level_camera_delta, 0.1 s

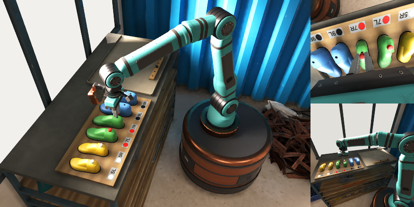R -174 922 885, 0 100 0, -28 0 -96, 14. Camera 1025, 1 70 72, 100 -1 0

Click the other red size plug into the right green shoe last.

R500504501500500500486
